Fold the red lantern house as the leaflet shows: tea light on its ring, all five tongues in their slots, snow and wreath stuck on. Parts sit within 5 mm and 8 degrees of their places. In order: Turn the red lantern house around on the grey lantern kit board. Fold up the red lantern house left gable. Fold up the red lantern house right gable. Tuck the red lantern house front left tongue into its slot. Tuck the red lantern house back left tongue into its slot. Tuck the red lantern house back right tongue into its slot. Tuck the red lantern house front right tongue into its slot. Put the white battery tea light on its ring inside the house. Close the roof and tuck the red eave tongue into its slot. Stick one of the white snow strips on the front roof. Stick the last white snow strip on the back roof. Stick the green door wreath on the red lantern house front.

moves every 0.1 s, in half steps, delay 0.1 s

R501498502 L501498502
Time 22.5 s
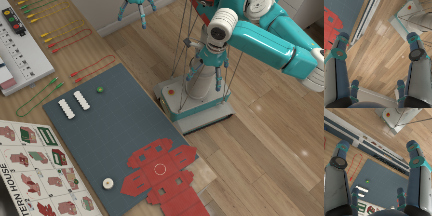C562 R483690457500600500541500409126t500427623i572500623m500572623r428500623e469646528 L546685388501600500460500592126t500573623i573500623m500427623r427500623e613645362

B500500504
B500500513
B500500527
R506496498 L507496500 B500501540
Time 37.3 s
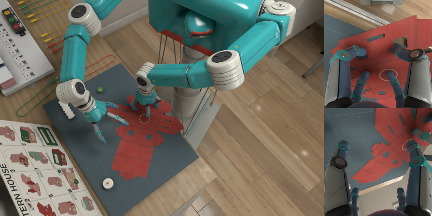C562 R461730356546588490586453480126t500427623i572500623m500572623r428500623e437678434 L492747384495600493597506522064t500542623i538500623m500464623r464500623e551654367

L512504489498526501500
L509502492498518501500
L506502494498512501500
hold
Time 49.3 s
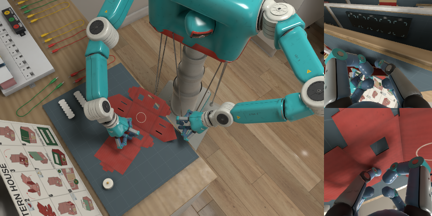C562 R479748350546588488586453480006t500500623i519500591m500520591r481500591e452687428 L528744361434574510574567488007t500501624i519500591m500481591r481500591e618656347

L455494475502494506500
L470462465500496507500
L479452454500500507500
Rt500483507 L473460448
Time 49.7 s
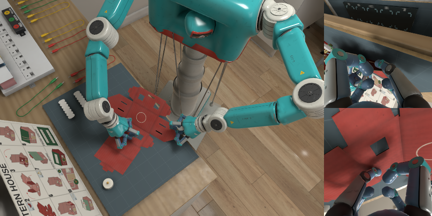C562 R479748350546588488586453480006t500500623i519500591m500520591r481500591e452687428 L520741354430571509570570491007t500501624i519500591m500481591r481500591e610653347

L458466451500498500500
Rt500484507 L446464462501494497500
L436462483500490493500t500499499
L428460507498484489500
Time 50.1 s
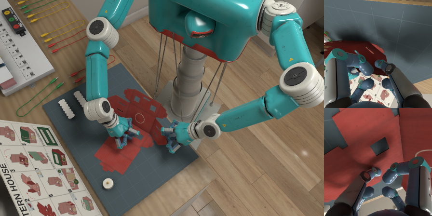C562 R479748350546588488586453480006t500500623i519500591m500520591r481500591e452687428 L510733346431572507572569494006t500500624i519500591m500481591r481500591e594641349

L427464531498480487500
L433472554501478483500
L440484569501478480500e430488525
L446502574501476480500e430502525
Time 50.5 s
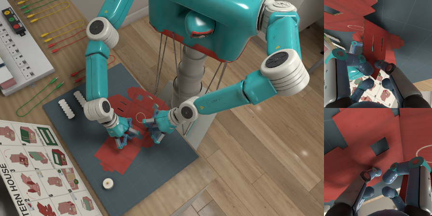C562 R479748351546588488586453480006t500500623i519500591m500520591r481500591e452687428 L495728355441580497580560505006t500500623i519500591m500481591r481500591e580636354

L457520572502480482500e423512529
L468538567503492479500e422512535
L479538552502498482500e434510534
L490532535503500486500e454510525
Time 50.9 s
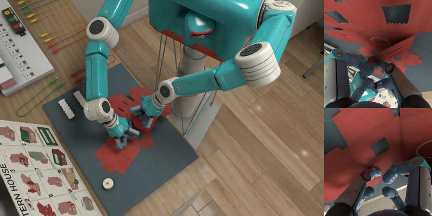C562 R479748350546588488586453480006t500500623i519500591m500520591r481500591e452687428 L489734368452588493587548513006t500500623i519500591m500481591r481500591e567637359

L497520521502500492500e476508514
L498508508e491506504
hold
Rt500484507 L500498500
